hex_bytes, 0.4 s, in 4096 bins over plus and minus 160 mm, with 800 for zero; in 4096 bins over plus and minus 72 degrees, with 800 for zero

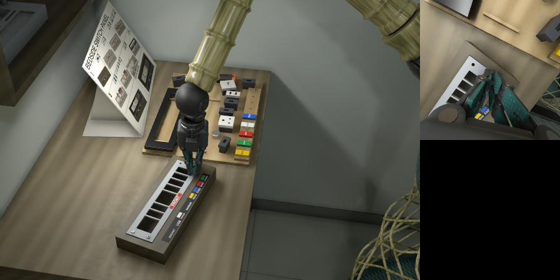R -43 1022 1073, 0 100 0, 100 0 -4, 7. Base. Camera 1868, 0 65 76, 100 0 0

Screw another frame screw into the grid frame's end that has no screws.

82F7A980180D7FCD35FFF800800800
